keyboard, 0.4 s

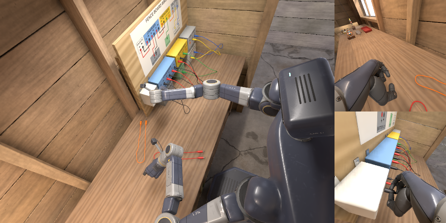R -193 860 741, -34 91 23, 54 -2 84, 0, tips 14 38 105, 18 59 109, 6 45 63, -10 43 56, -22 41 51. L -245 931 297, -32 90 30, 69 0 72, 10, tips 18 -29 106, 17 -65 108, 7 -43 74, -10 -40 66, -21 -39 59. Base. Camera 1047, -13 81 58, 99 16 0

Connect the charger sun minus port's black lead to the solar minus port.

R> d1 f1 w1
